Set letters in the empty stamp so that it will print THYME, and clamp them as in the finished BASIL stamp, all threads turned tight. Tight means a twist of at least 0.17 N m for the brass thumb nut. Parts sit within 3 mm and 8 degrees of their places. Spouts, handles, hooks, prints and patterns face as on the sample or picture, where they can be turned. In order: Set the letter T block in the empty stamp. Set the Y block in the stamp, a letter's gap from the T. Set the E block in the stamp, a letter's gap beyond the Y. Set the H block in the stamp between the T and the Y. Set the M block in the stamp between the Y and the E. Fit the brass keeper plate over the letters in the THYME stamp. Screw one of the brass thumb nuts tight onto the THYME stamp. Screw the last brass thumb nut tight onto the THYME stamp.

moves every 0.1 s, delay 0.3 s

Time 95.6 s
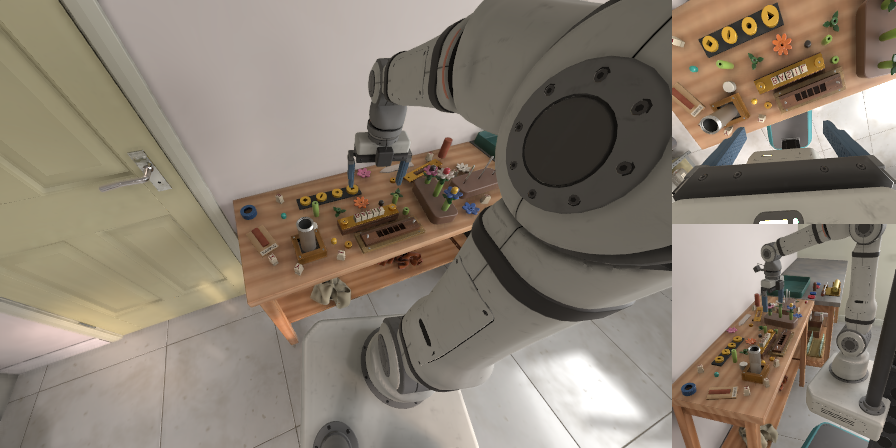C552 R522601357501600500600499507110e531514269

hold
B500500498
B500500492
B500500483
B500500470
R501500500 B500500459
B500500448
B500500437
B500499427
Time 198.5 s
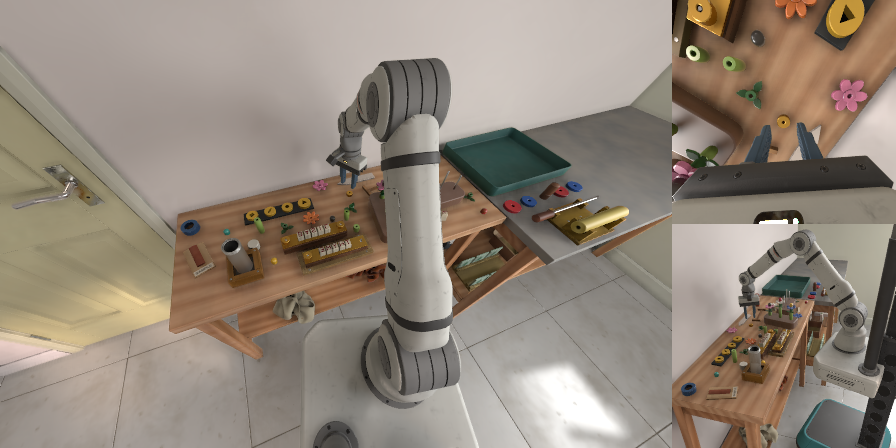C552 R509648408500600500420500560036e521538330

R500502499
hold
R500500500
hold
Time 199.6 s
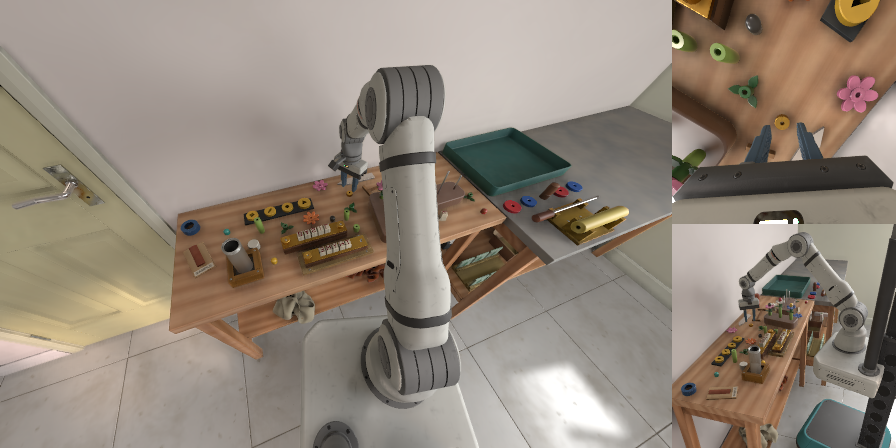C552 R509654409500600501420499560036e521541334

R501511500
R500507500
hold
hold
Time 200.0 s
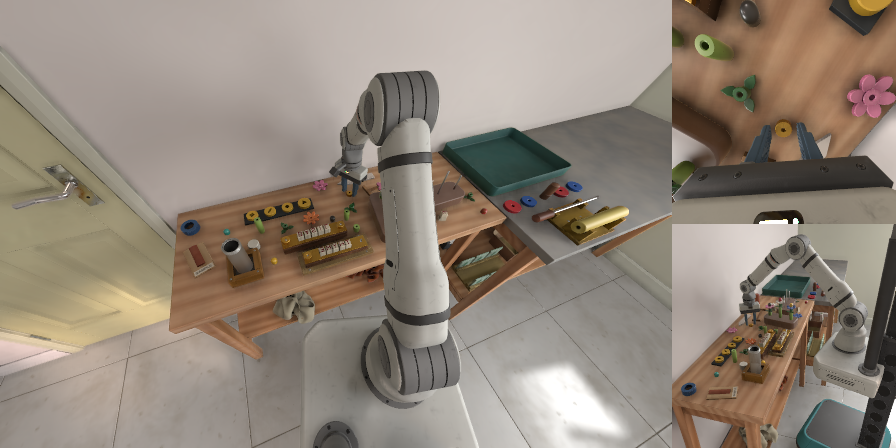C552 R510660409500600501420500560036e521544336

R500499499500500500478
hold
hold
hold
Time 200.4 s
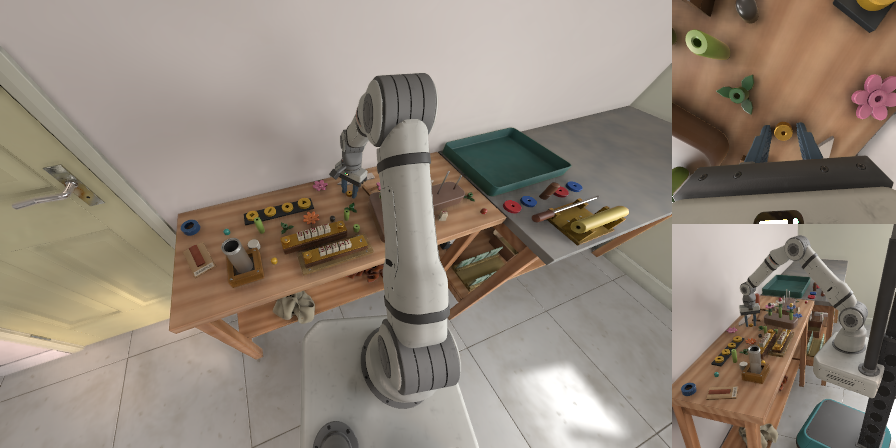C552 R510662409500600501420500560036e521545337

hold
hold
hold
hold
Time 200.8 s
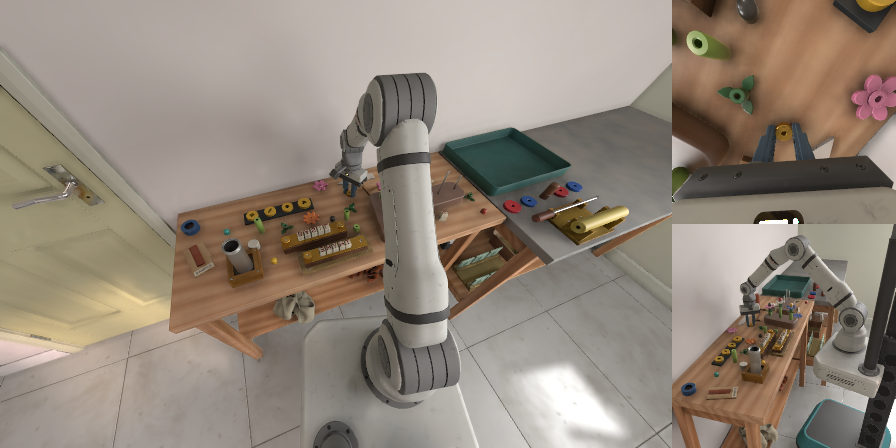C552 R510661409500600501420500560023e521545337

R500490500
R501479498
R501468490500497500500
R502465479499494499500
R504472465500490499500
R505483453500487500500
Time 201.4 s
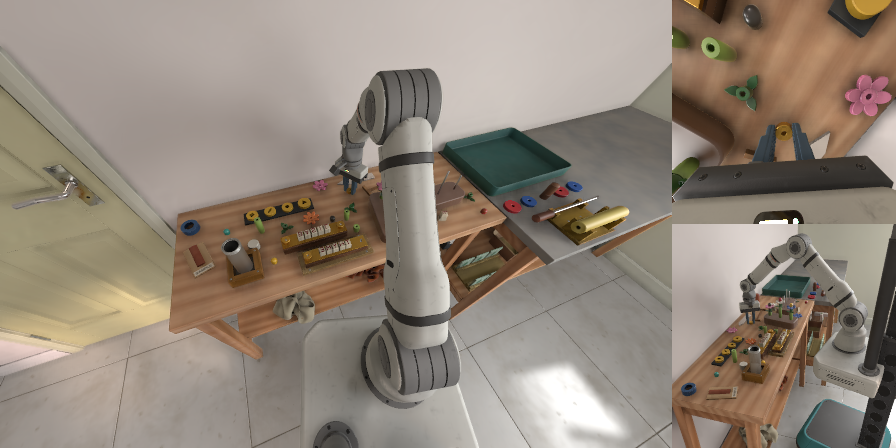C552 R510654407500600501419500558023e521540333

R506489447499485500500
R506490446499485500500
R506489447500485500500
R506489446500485500500
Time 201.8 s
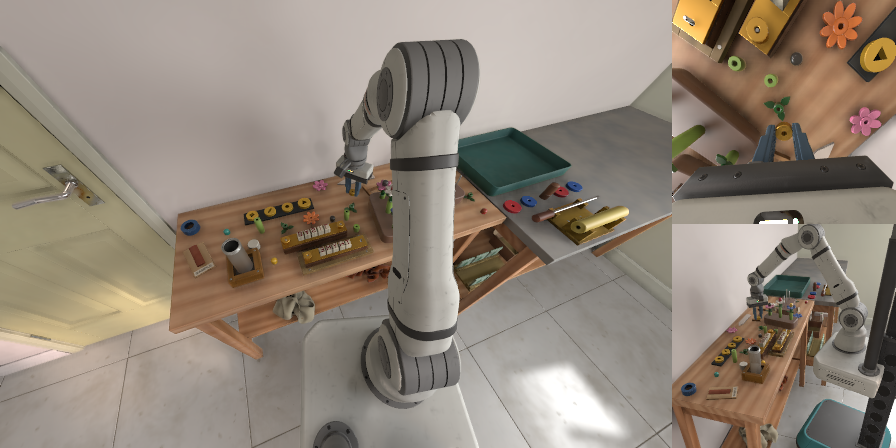C552 R512645389501600501410500543023e523529317

R506489446499485500500
R506490448499485500500
R505493451499486500500
R504497457499488500500
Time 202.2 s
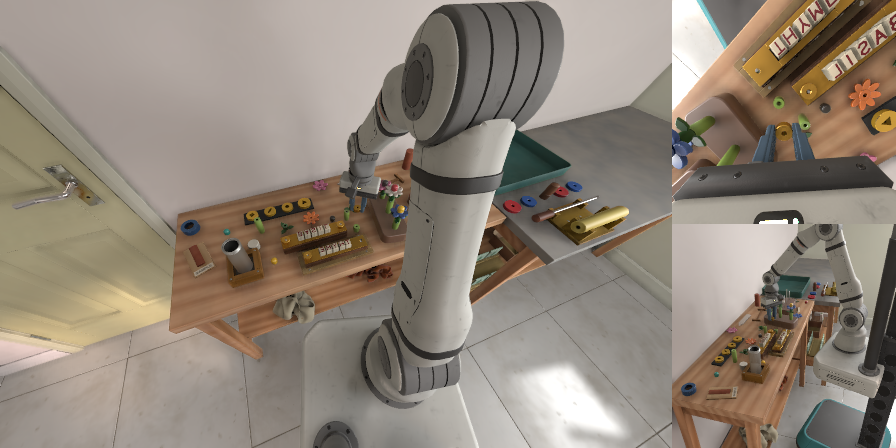C552 R515641369501600502403500525023e525521303

R503507474499493500500
R502515490500497500500
R500514499
R500507500
